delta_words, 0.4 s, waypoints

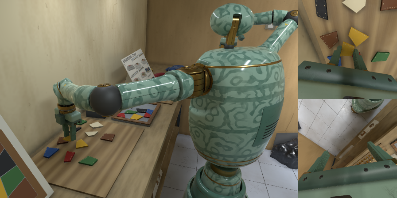R 477 274 1291, 0 100 0, -77 0 -64, 110. L -311 521 771, -2 100 -1, 82 1 -57, 34. Base. Camera 585, 2 40 92, 100 -4 0

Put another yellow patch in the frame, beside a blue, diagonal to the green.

R right 0 tipaway 0 L right 66 down 1 away 106 cw 25 tipright 1 close 5
